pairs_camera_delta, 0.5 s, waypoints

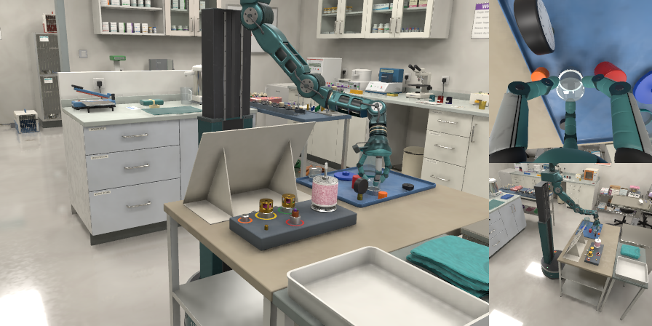R 458 59 1537, -2 96 26, 11 -26 96, 42, tips 0 -29 152, 25 15 151, -25 15 152. Base. Camera 508, 1 -97 -26

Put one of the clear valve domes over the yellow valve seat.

position x=-1 y=-16 z=-5 grip=-15 thumb thumb_x=+0 thumb_y=+13 thumb_z=-5 index index_x=-16 index_y=-9 index_z=-7 middle middle_x=+18 middle_y=-10 middle_z=-8
